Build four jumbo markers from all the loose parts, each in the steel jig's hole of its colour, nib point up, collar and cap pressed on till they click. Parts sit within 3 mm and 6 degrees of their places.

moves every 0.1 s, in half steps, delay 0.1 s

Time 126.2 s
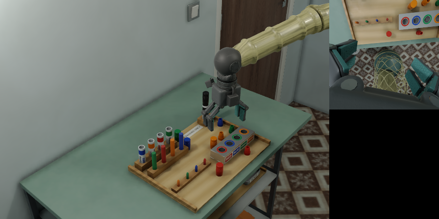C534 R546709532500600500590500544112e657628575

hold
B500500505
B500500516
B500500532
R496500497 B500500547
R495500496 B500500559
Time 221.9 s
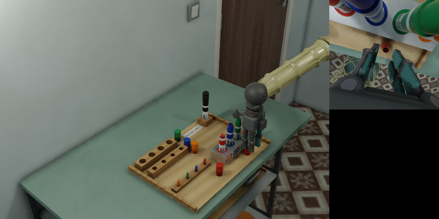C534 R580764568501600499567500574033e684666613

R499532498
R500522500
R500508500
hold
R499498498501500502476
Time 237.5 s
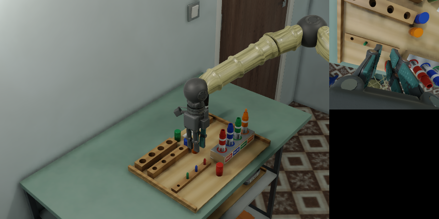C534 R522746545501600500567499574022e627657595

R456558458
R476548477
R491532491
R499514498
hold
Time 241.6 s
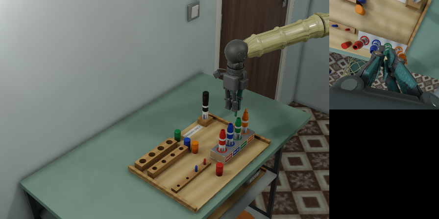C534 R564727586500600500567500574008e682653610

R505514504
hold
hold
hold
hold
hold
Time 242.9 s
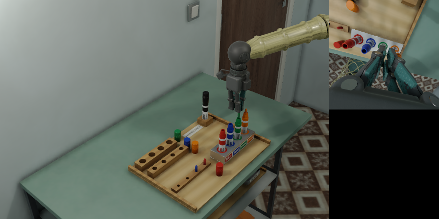C534 R565730587500600500567500574008e682653610

R499506498
R502510499
R502518499
R499526498e497518504
R499528498
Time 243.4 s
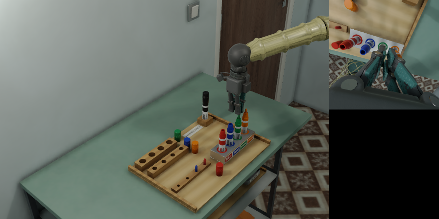C534 R565734587500600500567500574008e681655610

R500524500
R500514500
R499506498
hold
hold
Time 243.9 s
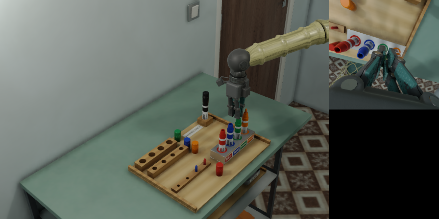C534 R565737587500600500567500574008e681657611

hold
R500500500500500500511
hold
hold
hold
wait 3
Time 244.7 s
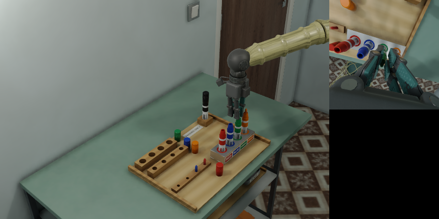C534 R565737587500600500567500574019e681657611

hold
R501494497
R499482498
R495466496
R489454488
R470460471
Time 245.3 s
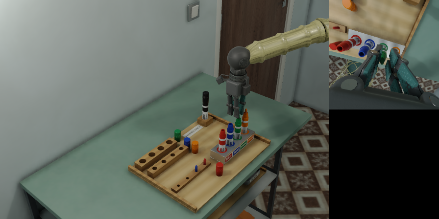C534 R565733586500600500567500574019e681654610

R446480452
R429504436500500500503
R420518429
R421526427500500500500e402504483
R422530429e403510480
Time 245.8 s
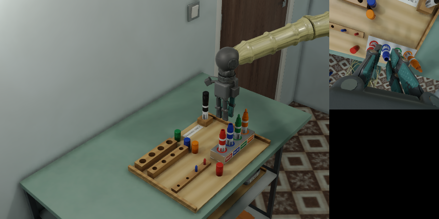C534 R551730573501600500567500574022e664651607

R423538430e402512476
R424544432e406516474
R428550435e409524472
R432560439
R444568448
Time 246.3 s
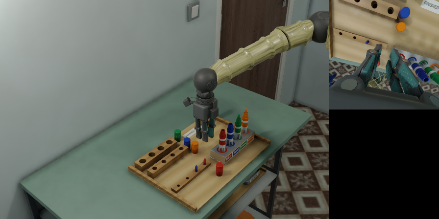C534 R529743553501600500567499574022e633657599

R458572461
R476564477
R491546491
R497526499
hold
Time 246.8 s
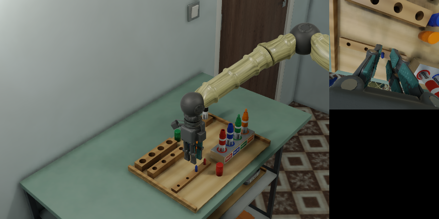C534 R521759545501600500567500574022e624664595

hold
hold
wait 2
R503500501
hold
hold
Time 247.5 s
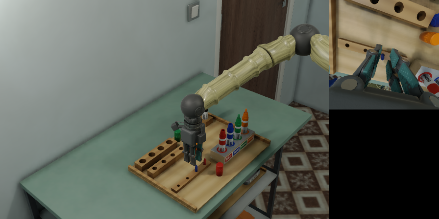C534 R521759545500600500567500574022e625664595

hold
R499506498
R500514500
R500526500
R500532500
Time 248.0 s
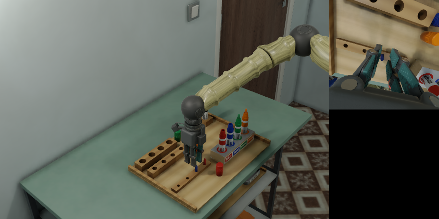C534 R521761546500600500567500574022e624665595

R499528498
R500518500
R500508500
hold
R500500500500500500486
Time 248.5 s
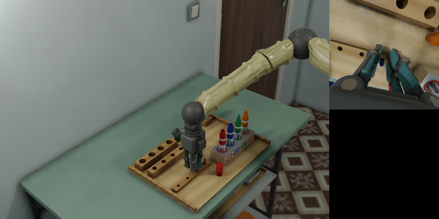C534 R521767546500600499567500574022e623668595

hold
hold
hold
R499498498
R499488498
R500472500
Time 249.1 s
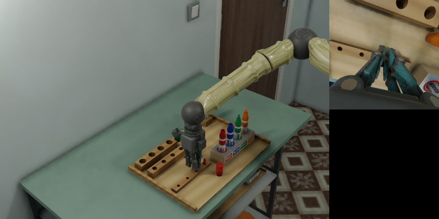C534 R521766545500600499567500574008e623667595

R503446501
R504422503
R512406509
R524400519e540452510
R538406532e555460518
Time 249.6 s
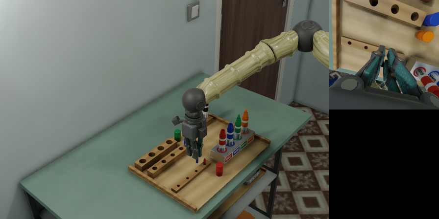C534 R522751547500600500567500574008e627659596

R550416546e570466523
R565438556
R574458564
R580474568
R581484570
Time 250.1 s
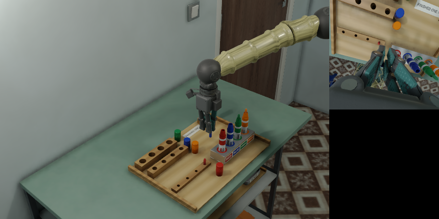C534 R537731560500600500567500575008e647651603

R575490566
R566496558
R544502540
R525506521
R509506509
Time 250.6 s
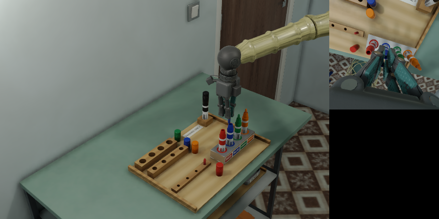C534 R555729576500600499567501575008e669651608

hold
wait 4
R499498498
hold
hold
R499500498
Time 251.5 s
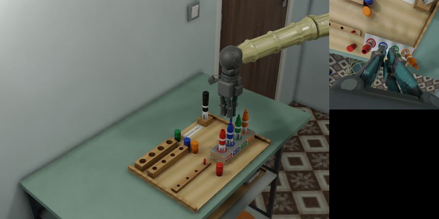C534 R556730577500600500567500574008e671651609

hold
R499500498502500499500
R499502498504500495500
R497506499506500494500
R497510499504500495500
R500512500
R502520499e497516504
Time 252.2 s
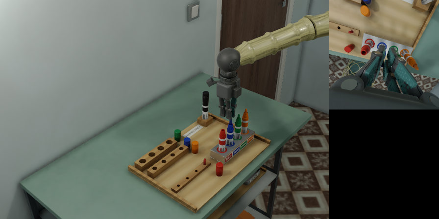C534 R556731577504600503567496574008e668651608

R502528499
R499526498
R499520498
R499510498
hold
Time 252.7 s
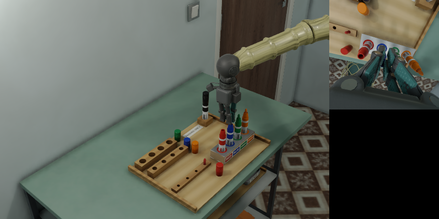C534 R556737577504600503567495574008e667654609

hold
R499500498500500500511
hold
hold
R500500500
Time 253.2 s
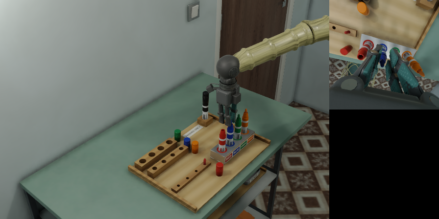C534 R556737577504600503567495574020e667654609

R500498500
R500490500
R499478498
R495464496
R489458488
R470470475
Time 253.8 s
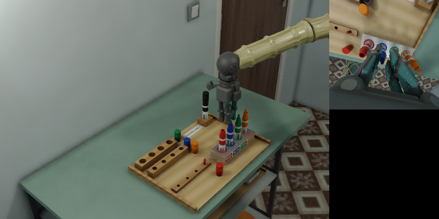C534 R555732576504600503567496574020e666651608

R451490461498500501503
R436514449
R430530443499500503500
R433544443499500503500
R438556449e428532485
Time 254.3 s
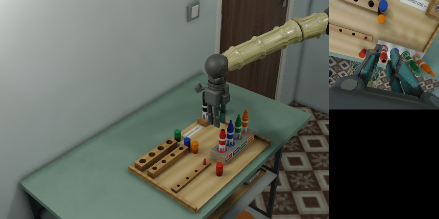C534 R542732566503600502567497575023e652650604

R450572459497500504500
R460584469
R475582479
R489572488499500503500
R495552496
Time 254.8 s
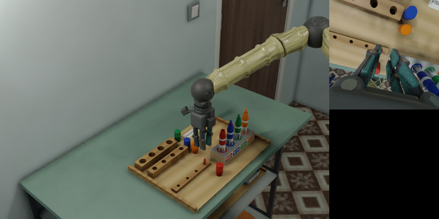C534 R530753555502600500567499575023e635662600

R500530500
R500514500
hold
hold
hold
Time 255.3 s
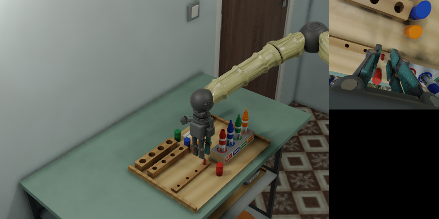C534 R529759555501600500567500574023e634664601

hold
hold
R502498499
hold
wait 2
R500506500
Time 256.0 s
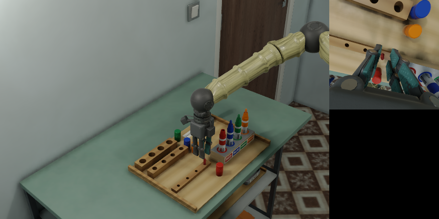C534 R530759555501600500567500574023e635664601

R500514500
R500526500
R500534500
R500530500
R499518498
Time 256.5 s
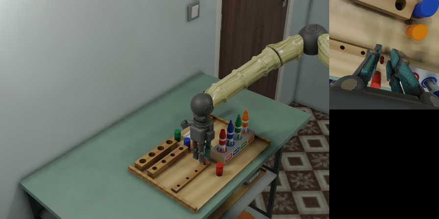C534 R530765555501600500567499574023e634666601

R499508498
hold
hold
R500498500500500500486
hold
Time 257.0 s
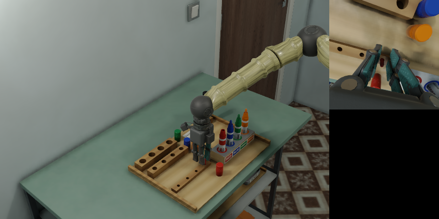C534 R530767555501600500567500574023e633668601

hold
hold
R502500499500500500497
hold
R499498498
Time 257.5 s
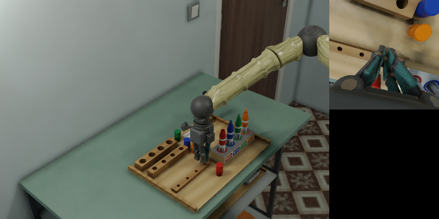C534 R530767555501600500567500574008e633668601

R499490498
R500476500
R500456500
R500436500
R504418503
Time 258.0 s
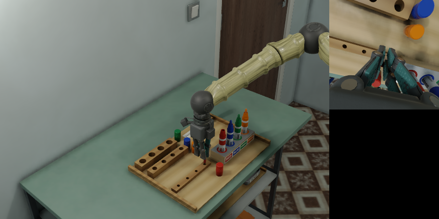C534 R530760555500600500567500574008e634665601

R508406507e527460504
R516402509
R525408516
R538422525
R552442533
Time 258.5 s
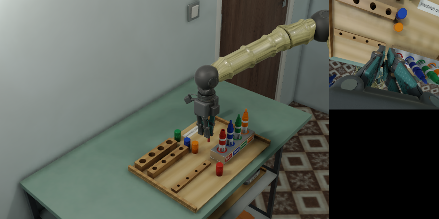C534 R535734559500600500567500574008e646652602

R558464539
R555482538
R539498526
R521504514
R507504505
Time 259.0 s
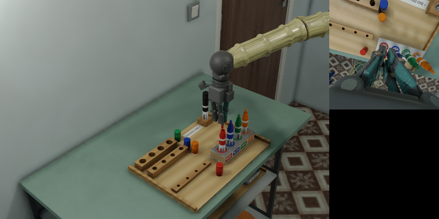C534 R547729567500600500567500574008e659650606

R502502499
hold
hold
R497502499503500496500
R496506497506500494500
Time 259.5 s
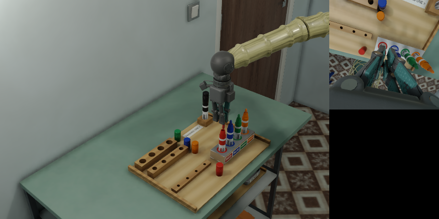C534 R548730568502600501567498574008e659650606

R496510497
R499512498
R502520499
R502526499
R500528500
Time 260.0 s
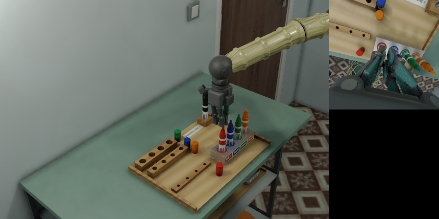C534 R547734567503600503567496574008e657651606

R500522500
R500512500
hold
R499500498
hold
R499500498500500500511
hold
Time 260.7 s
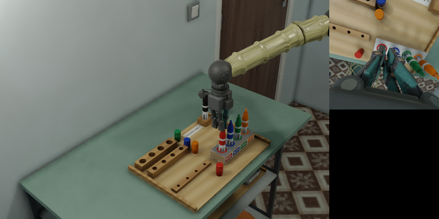C534 R547737567503600503567496574008e656652606

hold
hold
R500498500
R500488500
R500478500
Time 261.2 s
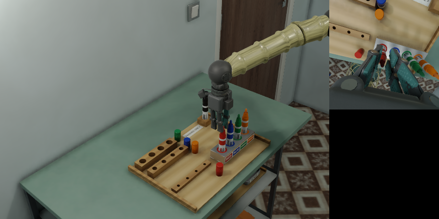C534 R547737567503600503567496574019e656652606

R496472500
R489476504e495498498
R471498514
R452524521498500501521
R436544528
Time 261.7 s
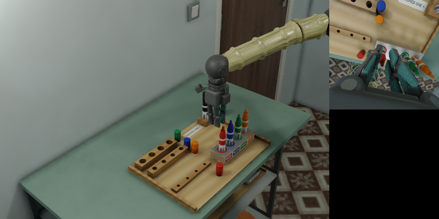C534 R543733569503600502567496574019e655651605

R427554533499500503500
R423562535499500503500
R425566534499500503500
R434562529499500503500
R447556524500500504500
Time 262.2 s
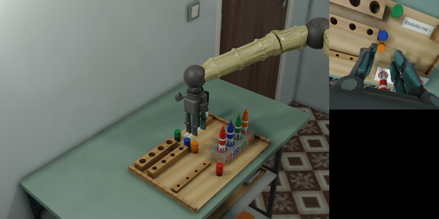C534 R522751579502600500567499574040e636663601

R466540516
R482526510
R492512502
hold
hold
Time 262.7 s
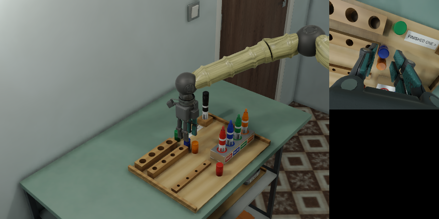C534 R517757581501600500567499574040e631667600

R500500500
hold
R500506500
R499512498
R499524498
R500532500
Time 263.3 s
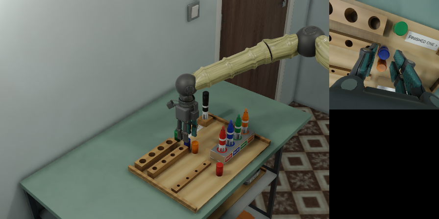C534 R516760581500600500567500574040e631668600

R500528500
R500518500
hold
hold
R499500498500500500474
